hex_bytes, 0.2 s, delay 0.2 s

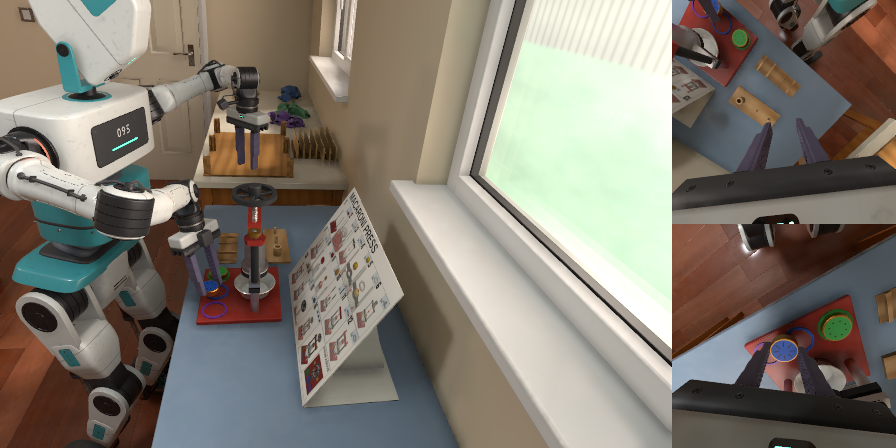R -272 726 903, 23 96 -13, 46 1 89, 50. L -233 519 1264, 0 100 0, -83 0 55, 44. Base. Camera 786, 4 49 87, 100 -9 0

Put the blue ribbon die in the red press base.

80381C7FF7F67FD7F1B02800800800800800800A73800800800
